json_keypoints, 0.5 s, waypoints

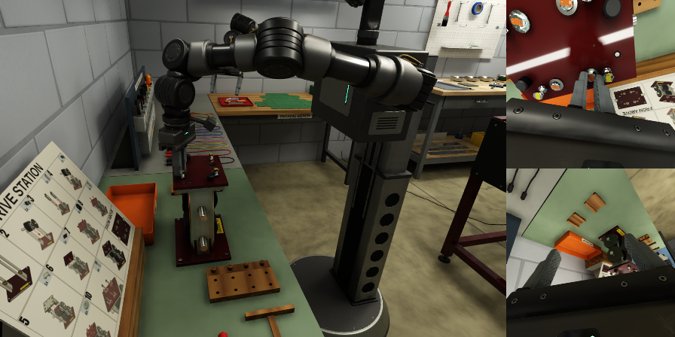R 454 -333 1122, 25 40 -88, -85 53 0, 100. L 659 178 1022, 0 0 -100, 51 86 0, 12. Camera 667 950 1394, -24 -87 -43, -97 24 4
{"right": {"points": [424.1, -381.4, 1228.2, 504.8, -365.3, 1122.4, 403.7, -301.5, 1122.5]}, "left": {"points": [659.0, 178.3, 1141.8, 666.8, 191.9, 1021.8, 650.8, 164.6, 1021.8]}}

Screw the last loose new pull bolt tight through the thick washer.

{"right": {"points": [424.2, -381.5, 1228.2, 505.0, -365.6, 1122.4, 403.9, -301.6, 1122.5]}, "left": {"points": [655.7, 175.4, 1141.6, 667.9, 178.9, 1021.6, 643.0, 172.0, 1021.6]}}
